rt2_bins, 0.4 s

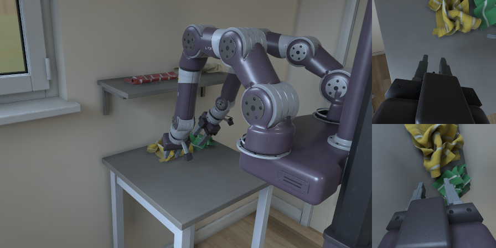R 578 -96 866, 52 10 -85, 84 -24 48, 49. L 516 110 871, 54 -22 -81, -38 -93 0, 31. Base. Camera -332 803 1407, 70 -63 -35, -66 -75 5

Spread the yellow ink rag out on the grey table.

0 140 132 120 98 132 168 121 128 128 128 128 128 128 170 128 128 128
